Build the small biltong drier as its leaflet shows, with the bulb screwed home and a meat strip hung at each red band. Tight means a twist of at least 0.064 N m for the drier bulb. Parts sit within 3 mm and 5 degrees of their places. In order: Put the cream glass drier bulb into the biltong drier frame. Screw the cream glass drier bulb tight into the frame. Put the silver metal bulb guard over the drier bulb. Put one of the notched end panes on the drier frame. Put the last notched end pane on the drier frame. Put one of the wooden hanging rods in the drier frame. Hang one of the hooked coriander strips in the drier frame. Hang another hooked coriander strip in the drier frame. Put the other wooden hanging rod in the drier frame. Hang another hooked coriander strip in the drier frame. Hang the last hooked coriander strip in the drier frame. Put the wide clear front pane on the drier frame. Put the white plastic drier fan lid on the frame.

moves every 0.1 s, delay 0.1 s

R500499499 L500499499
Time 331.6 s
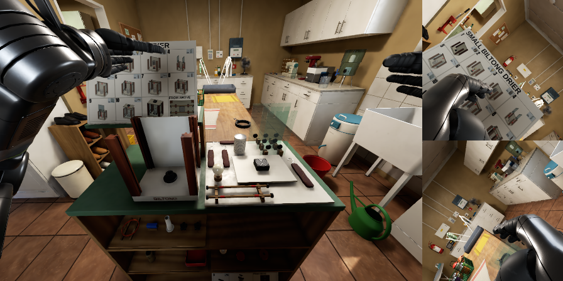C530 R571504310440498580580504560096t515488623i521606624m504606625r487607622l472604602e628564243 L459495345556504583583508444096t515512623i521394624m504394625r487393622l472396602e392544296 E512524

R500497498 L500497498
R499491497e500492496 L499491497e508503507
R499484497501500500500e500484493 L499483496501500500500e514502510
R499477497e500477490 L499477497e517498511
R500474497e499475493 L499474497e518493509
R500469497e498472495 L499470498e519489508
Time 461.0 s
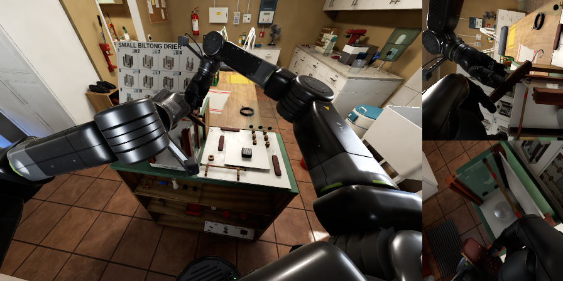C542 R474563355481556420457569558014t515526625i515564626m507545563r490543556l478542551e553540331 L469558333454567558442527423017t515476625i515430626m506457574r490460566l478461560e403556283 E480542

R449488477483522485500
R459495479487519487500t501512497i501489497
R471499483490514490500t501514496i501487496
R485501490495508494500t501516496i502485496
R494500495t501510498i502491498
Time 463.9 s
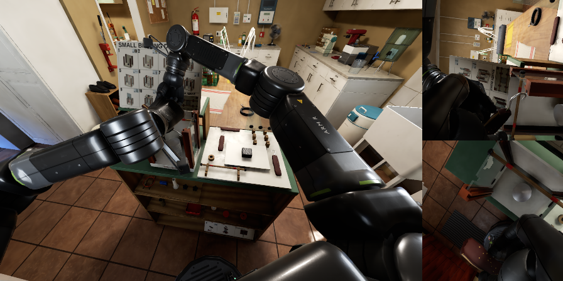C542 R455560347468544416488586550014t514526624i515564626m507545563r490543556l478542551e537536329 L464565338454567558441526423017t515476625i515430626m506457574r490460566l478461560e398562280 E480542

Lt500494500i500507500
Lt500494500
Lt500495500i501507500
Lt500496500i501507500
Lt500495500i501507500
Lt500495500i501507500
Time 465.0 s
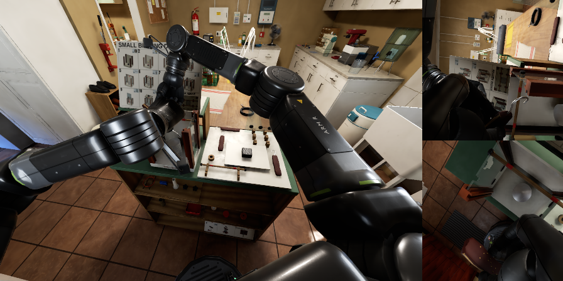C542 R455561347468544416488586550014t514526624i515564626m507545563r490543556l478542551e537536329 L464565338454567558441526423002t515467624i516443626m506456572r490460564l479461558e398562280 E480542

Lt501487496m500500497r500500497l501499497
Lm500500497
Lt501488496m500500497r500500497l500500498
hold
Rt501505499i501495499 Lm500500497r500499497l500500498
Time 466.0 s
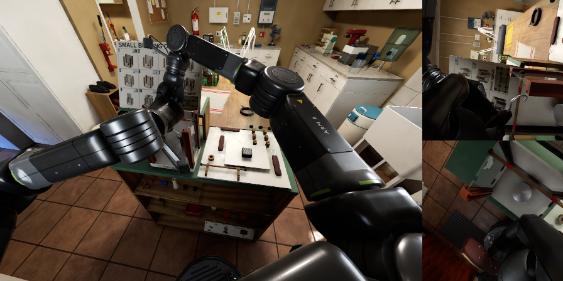C542 R455561347468544416488586550017t514524624i515567626m507545563r490543556l478542551e537536329 L464565338454567558441526423002t515466624i516443626m506456564r490459557l478459552e398562280 E480542

Rt500495500i500508500m500498503r500498504l500499503 Lm500499498r499499499l500499499
Rt500497500i500506499m500499506
Rt501499500m499500507r500498507l501498506
Rm499500506r500500504l500499503
Rm500500505r500500504l500500503
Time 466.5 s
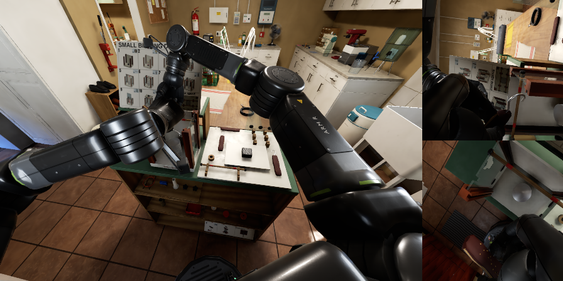C542 R455560347468544416488586550024t515520624i515573625m506544569r490541561l478540555e537536329 L464565338454567558441526423002t515466624i516443626m506455562r490458556l478458551e398562280 E480542

Rm500499504r500500502l500500502
R503497503m500500502r500500502
R506492512m500500501r500500502
R509487521m500500501l501500501
R511484527r500499501
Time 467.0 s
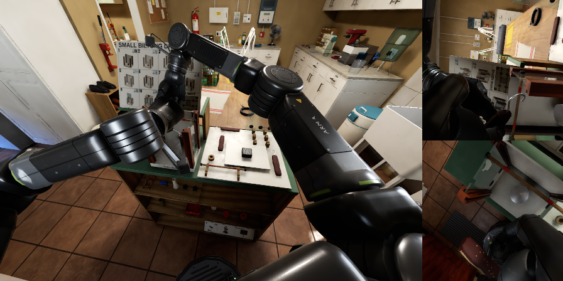C542 R457558351468544416488586550023t515520624i515574625m506543574r490541565l478540558e534535328 L464565338454567558441526423002t515466624i516443626m506455562r490458556l478458551e398562280 E480542

R517479528502502504500r500499501 L498499499501499497500
R526474528505504510500l500499501 L496500498502496492500
R537469526510506518500e556494508 L493502497502493485500
R546467522513508523500 L492505498503490479500
R553469516516510525500 L490507501503488475500e492524489
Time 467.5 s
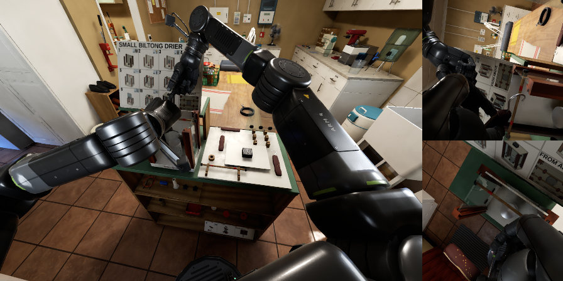C542 R467548363457545422478578558023t515520624i515574625m506543574r490540566l479539559e538532328 L463566338460571557450535421002t515466624i516443626m506455562r490458556l478458551e398564279 E480542

R555473510518511525500 L490509503504486473500
R556478504520512523500 L490510504504486472500
R557484498522513519500 L489512504504487471500
R559492491524513515500e584520464 L490512505504487472500
R559498485525513512500 L491513506504487472500
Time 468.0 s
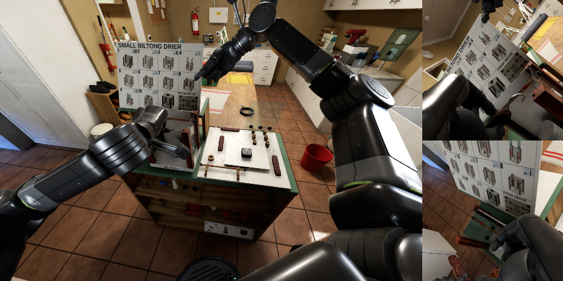C542 R495538368425546452469541586023t515520624i515574625m506543574r490540566l479539560e590541320 L458572340486582555493555417002t515466624i516443626m506455562r490458556l478458551e395581272 E480542

R559501481525513510500 L492514507504487472500e505531488
R557502480524512510500 L493515508504487471500e506531486
R549501482522510509500 L493515508504487471500
R538500486518508508500 L494517508504488471500
R524499490511505506500 L495518508504488471500
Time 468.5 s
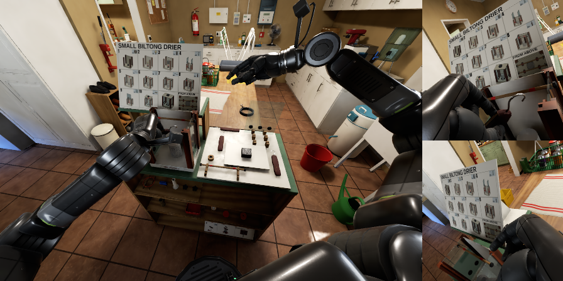C542 R519539362412545485484501599023t515520624i515574625m506543574r490540566l479539560e617550296 L456580345513579560536553423002t515466624i516443626m506455562r490458556l478458551e398597267 E480542

R510499495505502503500 L496518509504488471500
L497519510505488471500e518532484
L498520510505489471500e519530483
L500521509505489471500e521530482
L502521509505490470500e525530483
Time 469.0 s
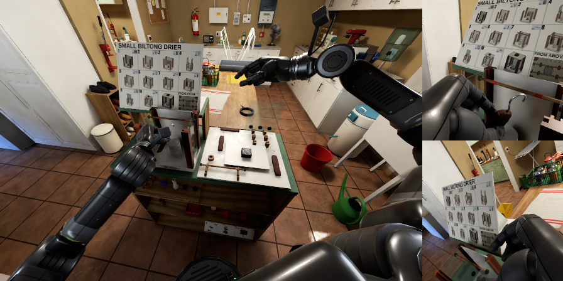C542 R522539361410543488486496599023t515520624i515574625m506543574r490540566l479539560e620551291 L456589350535563569570531436002t515466624i516443626m506455562r490458556l478458551e407612258 E480542

L504520510506490471500e527527484
L505520512506490472500e521519488
L507517513505492477500e516511494
R499499499 L507512515503495484500e513505501
L506507513502497490500e512503504
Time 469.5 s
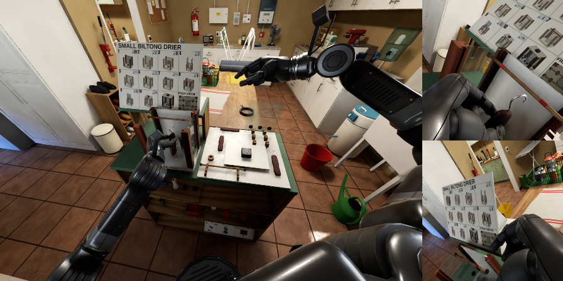C542 R522539361410543488485496599023t515520624i515574625m506543574r490540566l479539560e620551292 L459596356546541579585505448002t515466624i516443626m506455562r490458556l478458551e414620254 E480542

Le508501503
hold
hold
hold
hold
hold
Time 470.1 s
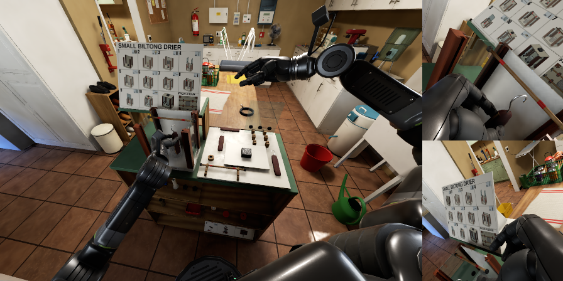C542 R522539361411543488485496599023t515520624i515574625m506543574r490540566l479539560e620551292 L460597359546538580586500450002t515466624i516443626m506455562r490458556l478458551e418621254 E480542

hold
R498499499 L498499500t502489497i502514495r500499500
hold
R498499499
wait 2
L501499507500500499500
L503499515
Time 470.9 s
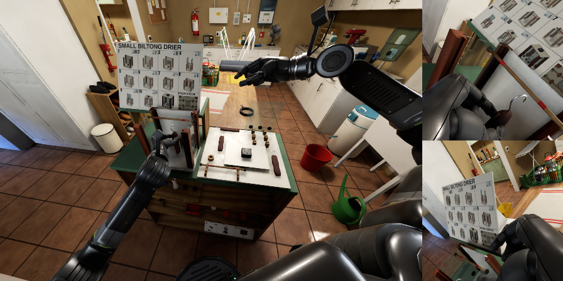C542 R522539361411543488485496599023t515520624i515574625m506543574r490540566l479539560e620551292 L460598359546538580586501450003t515467624i516443626m506455562r490457556l478458551e418620255 E480542

L506499522
L507499524
L508499523
L507499520e509491516
L507499517
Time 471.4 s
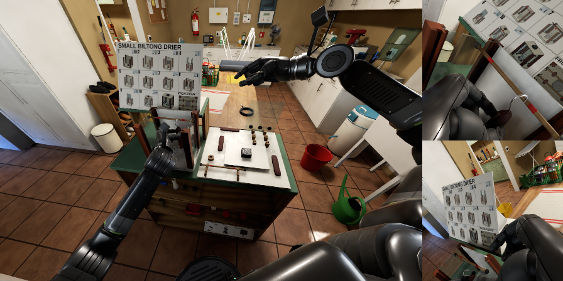C542 R522539361411543488485496599023t515520624i515574625m506543574r490540566l479539560e620551292 L463598369547537580586500450003t515467624i516443626m506455562r490457556l478458551e422618261 E480542

L507499514
L506502510
L504505506
L502507503
L501507502
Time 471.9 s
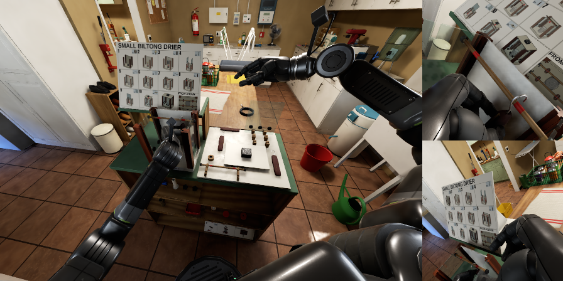C542 R522539361411543488485496599023t515520624i515574625m506543574r490540566l479539560e620551292 L466599376547537580586500450003t515467624i516443626m506455562r490457556l478458551e426615265 E480542

L500507500
L499507500
L500504499
hold
hold
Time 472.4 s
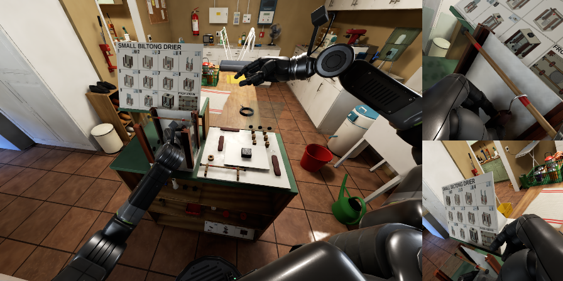C542 R522539361411543488485496599023t515520624i515574625m506543574r490540566l479539560e620551292 L466602377547537580586500450003t516467624i516443626m506455562r490457556l478458551e427616264 E480542

hold
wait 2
R498500498502499498500
R496502497504497496500
R494505497506495494500
R493507496507494492500e497504507
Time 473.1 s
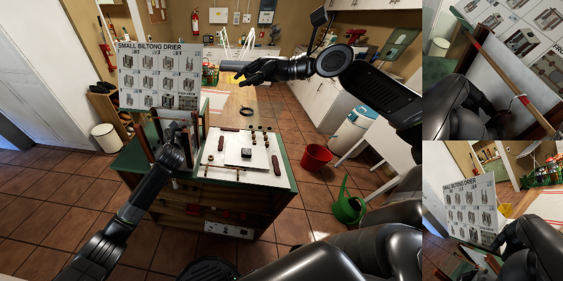C542 R521540361412546488483494598023t515520624i515574625m506543574r490540566l479539560e619551293 L466602377547537580586500450003t516467624i516443626m506455562r490457556l478458551e427616264 E480542

R492509496509493490500e496506509
R492511495511492488500e495506509 L499499499
R492513495513490487500e494507510 Le501499501
R492515495514489486500e493510510 Le501499500
R493517495515487486500e491514511
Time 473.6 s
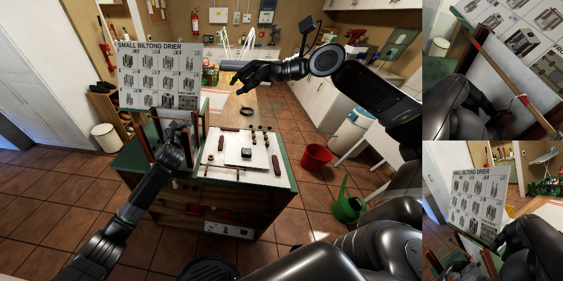C542 R519545359422561486470483594023t515520624i515574625m506543574r490540566l479539560e617553296 L466602377547537580586500450003t516467624i516443626m506455562r490457556l478458551e427616265 E480542

R495519496517486485500e491516511
R497521497518486485500e490518511
R499522498518485485500e492521509
R503524499518485486500e492523507
R507525500518485486500e492527505
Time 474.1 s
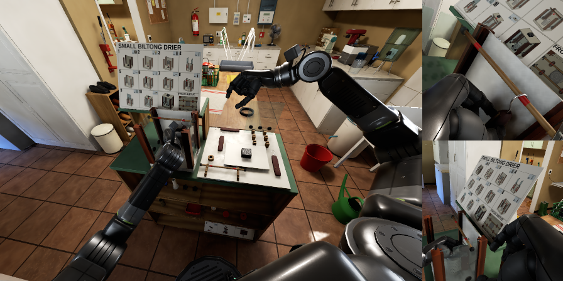C542 R518556359442581490445470578023t515520624i515574625m506543574r490540566l479539560e613561301 L466602377547537580586500450003t516467624i516443626m506455562r490457556l478458551e427616264 E480542

R511526501519485486500e492530502
R515529503518486486500e493531499
R520531504517487487500e493534496
R525532504516488487500e494535492
R529533503515488488500e495535489
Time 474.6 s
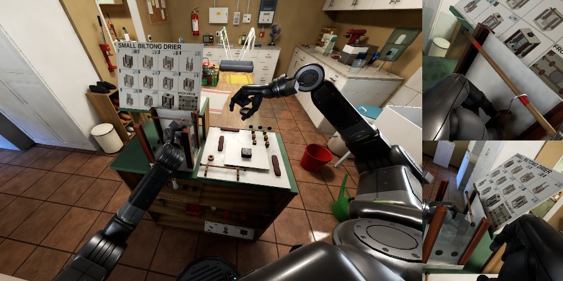C542 R526571361464593507420466550023t515520624i515574625m506543574r490540566l479539560e609579301 L466602377547537580586500450003t516467624i516443626m506455562r490457556l478458551e427616264 E480542

R533535502514489487500e496534485
R537536500512491488500e497533482
R540536498511492488500e499530479
R542536496509493488500e500528477
R543535494508494488500e500524476
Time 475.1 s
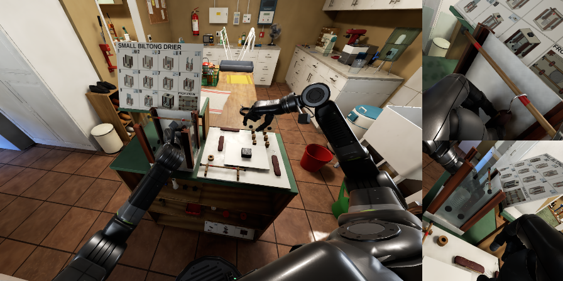C542 R544589362480595522408474530023t515520624i515574625m506543574r490540566l479539560e608594292 L466602377547537580586500450003t516467624i516443626m506455562r490457556l478458551e427616264 E480542

R543533491506495488500e501521475
R542531489505495488500e502518475
R540529488504496489500e502515476 Lt500488496i502513495
R537525487503496490500e502512477
R533521487502497491500e502509479
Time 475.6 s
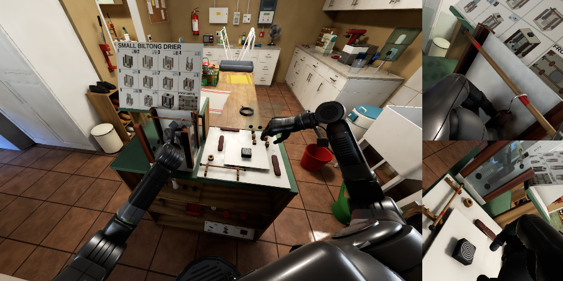C542 R565605359495595530403488520023t515520624i515574625m506543574r490540566l479539560e608603280 L466602377547537580586500450003t516467624i516443626m506455562r490457556l478458551e427616264 E480542

R528517487501498493500e502507482
R523513489500498494500e503505485
R517510490500498495500e502504489
R511506494
R505502496
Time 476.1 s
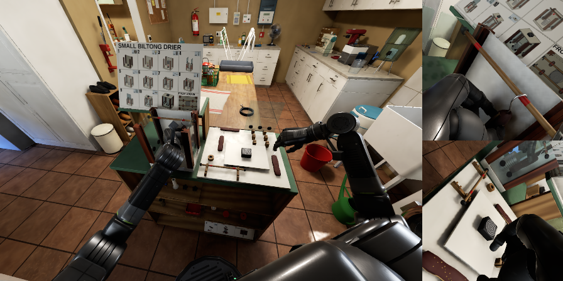C542 R577612354503595532401498516023t515520624i515574625m506543574r490540566l479539560e609606273 L466602377547537580586500450003t515467624i516443626m506455562r490457556l478458551e426616265 E480542

hold
hold
Lt500489497i502512496
Lt500495499i501506498
Lt500501500i500499500
hold
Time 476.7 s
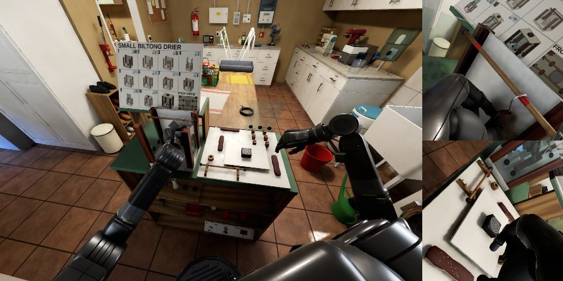C542 R578613353504595532401498516023t515520624i515574625m506543574r490540566l479539560e609606273 L466602377547537580586500450003t515467624i516443626m506455562r490457556l478458551e427616265 E480542

Lt500502500i500499500
Lt500502500i500498500
Lt500503500i499497500
Lt500504500i499493500m500500502r500500503l500501501
Lt500502500i499495500m500501507r500501504l501502505
Lt500499500m500501505r501504505l500502504
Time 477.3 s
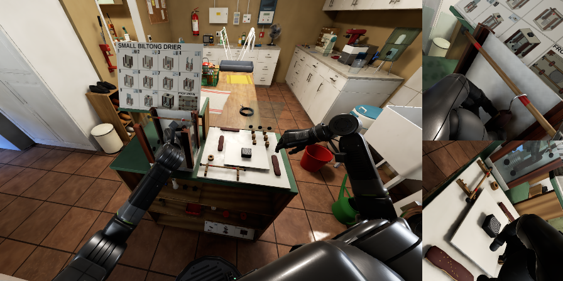C542 R578613353504595532401498516023t515520624i515574625m506543574r490540566l479539560e609606273 L466602377547537580586500450012t515472624i515436626m507455565r490458558l478459552e427616264 E480542

Lt500499500m500501507r500502505l501501506
Lm500500505r500500504
Lm500500505r500499503l501501504
Lr500500502l500500502
Lm500500502r500500502l500500501
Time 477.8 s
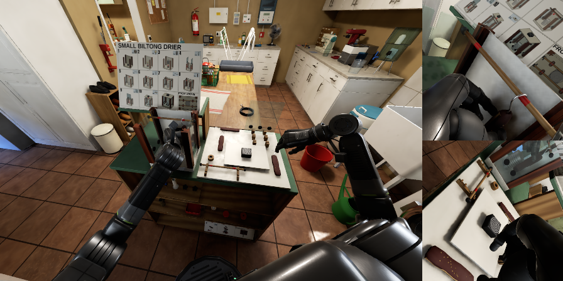C542 R578613353504595532401498516023t515520624i515574625m506543574r490540566l479539560e609606273 L466602377547537580586500450011t515471624i515435626m507456573r490459565l479461559e427616264 E480542

L497499494
L494499485r500500501
L491499476e487508485
L488500469e484510480
L487499464e482511476
L485500459e482512472
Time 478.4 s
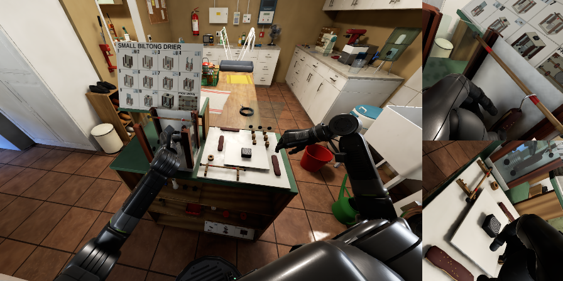C542 R578613353503595532401498516023t515520624i515574625m506543574r490540566l479539560e609606273 L463602367547537580586500450011t515471624i515435626m507456574r490460566l479461559e421620257 E480542

L486499462e483510473
R499499500 L488500468e486507477
L493499480
hold
L499499498
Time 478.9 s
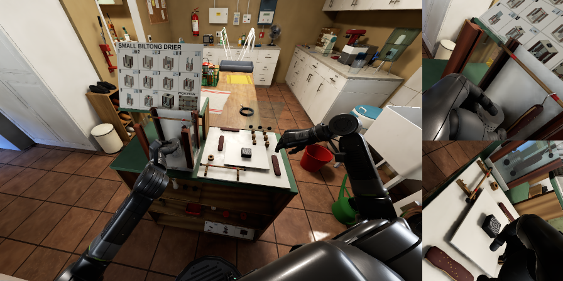C542 R578613353504595532401498516023t515520624i515574625m506543574r490540566l479539560e609606273 L458602354547537580586500450011t515471624i515435626m507456574r490460566l479461559e415623248 E480542

hold
hold
hold
Re487512506
Re475521513
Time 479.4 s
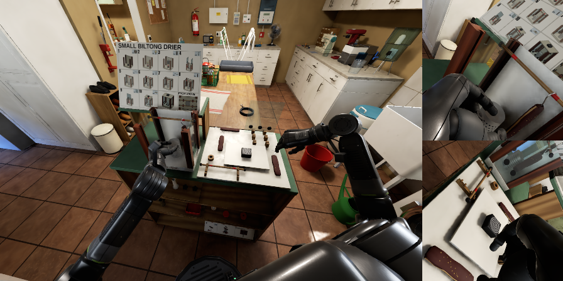C542 R578613353504595532401498516023t515520624i515574625m506543574r490540566l479539560e608607274 L458602353547537580586500450011t515471624i515435626m507456574r490460566l479461559e415623248 E480542

Re465526518
Re465522519
Re464519520
Re473513516
hold
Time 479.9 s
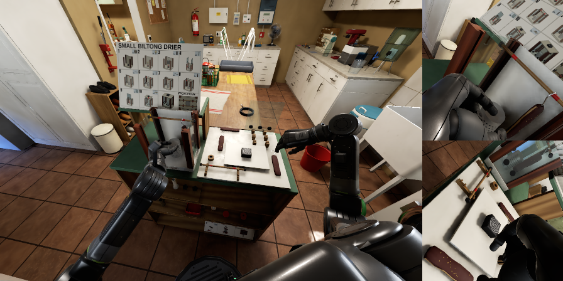C542 R578613353503595532401498516023t515520624i515574625m506543574r490540566l479539560e592617282 L458602353547537580586500450011t515471624i515435626m507456574r490460566l479461559e415623248 E480542

hold
hold
R495505504503503497500e503502492
R489512510506506494500e505504484
R485522513510508493500e508506475
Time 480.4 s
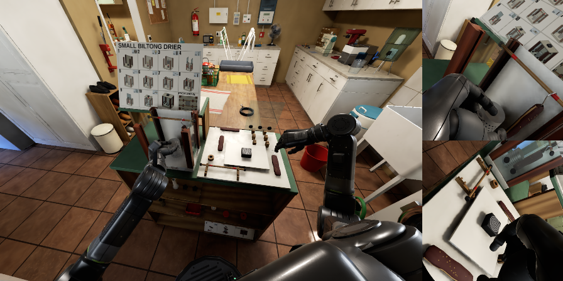C542 R577615355508593535402501520023t515520624i515574625m506543574r490540566l479539560e592618280 L458602353547537580586500450011t515471624i515435626m507456574r490460566l479461559e415623248 E480542

R485525512511507494500e503509472
R492524504509503498500
R500517496504499503500
R509510488496494506500
R513506486490492506500
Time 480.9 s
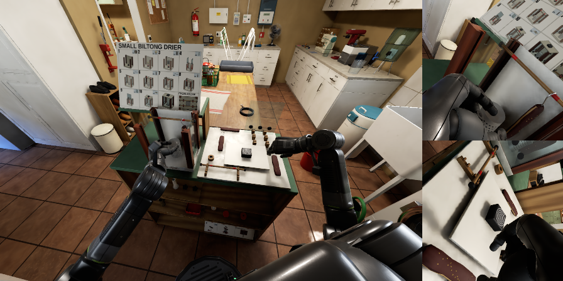C542 R575625357510590542403500523023t515520624i515574625m506543574r490540566l479539560e593621271 L458602353547537580586500450011t515471624i515435626m507456574r490460566l479461559e415623248 E480542

R512505489489494504500
R506508494491497502500
R502506498
R500502499498499500500
R499499499
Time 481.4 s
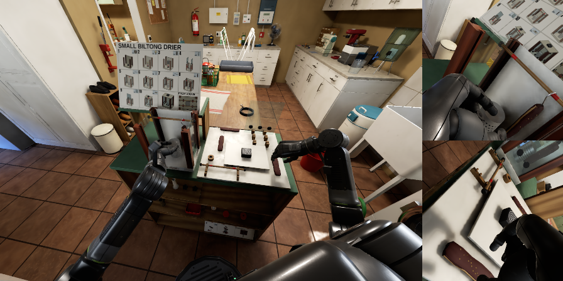C542 R578628353504595532401499517023t515520624i515574625m506543574r490540566l479539560e596619272 L458602353547537580586500450011t515471624i515435626m507456574r490460566l479461559e415623248 E480542

hold
hold
R502507500
R505515500
R505519499
R502517499
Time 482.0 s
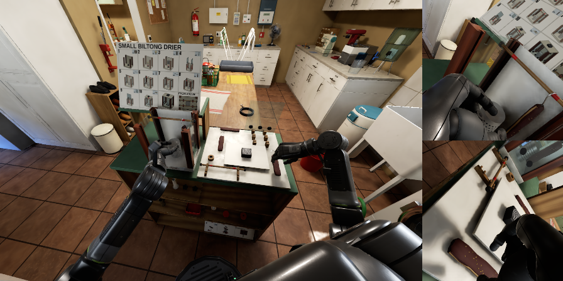C542 R580632353504595532401499517023t515520624i515574625m506543574r490540566l479539560e595620270 L458602353547537580586500450011t515471624i515435626m507456574r490460566l479461559e415623248 E480542

R500514500
R499512500
R499510500500500500500
R499508499
R499504499
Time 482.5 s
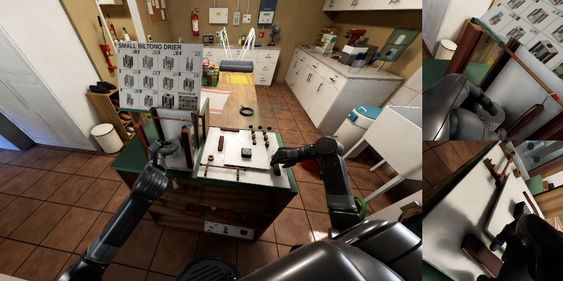C542 R580638354504595531401499517023t515520624i515574625m506543574r490540566l479539560e594621269 L458602353547537580586500450011t515471624i515435626m507456574r490460566l479461559e415623248 E480542

hold
hold
hold
Rt501505500i500496500 Lt500504500i500496499
hold
Ri500496500 Lt500504500
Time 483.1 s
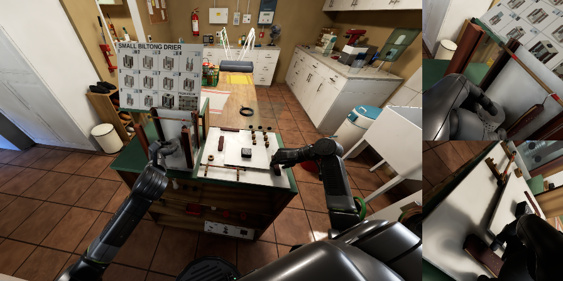C542 R580639353504595532401499517021t514521625i515572625m506543574r490540566l479539560e594621268 L458602353547537580586500450013t515473624i515434625m507456574r490460566l479461559e415623248 E480542

Rt501505500i500496500 Li500498500
Rt501505500i500496500
Rt501505500i500496500
Rt501506500i500496500
Rt501506500i500498500
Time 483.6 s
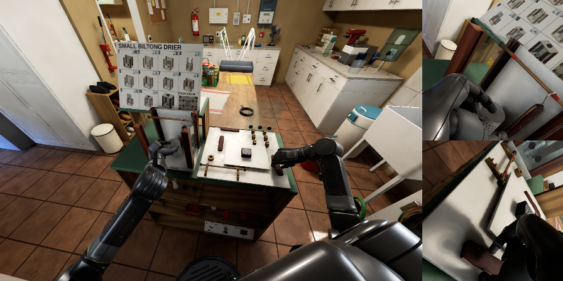C542 R580638353504595532401499517015t514526625i515567625m506543574r490540566l479539560e594621268 L458602353547537580586500450017t515476624i515431625m507456574r490460566l479461559e415623248 E480542

Rt501505499i500497499
Rt502511497i501490498m500500498r500500498l500500498
Rt502518494i502484495m500500497r500500497l501500497
Rt503520494i503482494m500500497
Ri503481494m500500497r500500497l501501497
R499500500m500500497r500500497
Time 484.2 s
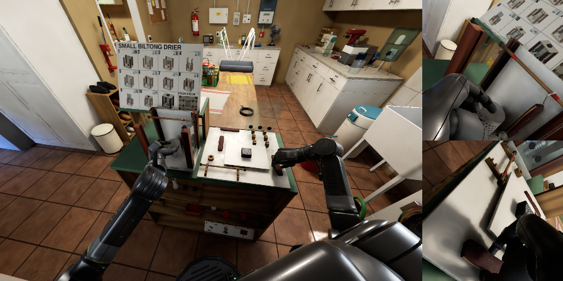C542 R580639353504595532401499517012t514528624i515566625m506543572r490540564l479539557e594621268 L458602353547537580586500450017t515476624i515431625m507456574r490460566l479461559e415623248 E480542

Rm500500497l500500498
Rm500500497r500500497l500500498
L498500497501500503500
Rm500500497r500501497l500501498 L497500491502500508500
L498500484504499516500
